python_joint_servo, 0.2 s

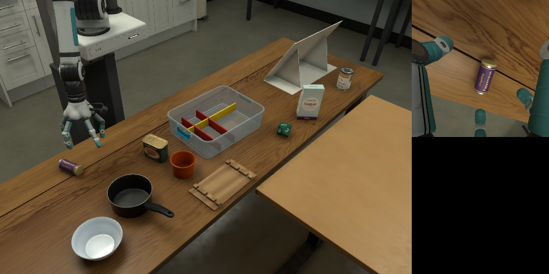R joints 41 32 124 1 10 68, 424 -317 142, 18 -16 -97, -36 -93 8, 116, tips 0 -66 147, 113 -37 129, 39 53 147, -39 53 147, -112 -36 129. Torso joints 754. Base. Camera 1462 -750 1011, -53 56 -64, 72 70 1
arm.servo_j([0.720, 0.561, 2.160, 0.015, 0.176, 1.195])
arm.gripper.move(0.116)
arm.move_thumb(0.000, -0.066, 0.147)
arm.move_index(0.113, -0.037, 0.129)
arm.move_middle(0.039, 0.053, 0.147)
arm.move_ring(-0.039, 0.053, 0.147)
arm.move_little(-0.112, -0.036, 0.129)
torso.move(0.754)
base.move(0.000, 0.000, 0.000)

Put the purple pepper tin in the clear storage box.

arm.servo_j([0.801, 0.567, 2.146, -0.008, 0.175, 1.443])
arm.move_index(0.114, -0.037, 0.129)
arm.move_middle(0.038, 0.053, 0.147)
arm.move_ring(-0.038, 0.053, 0.147)
arm.move_little(-0.112, -0.037, 0.129)
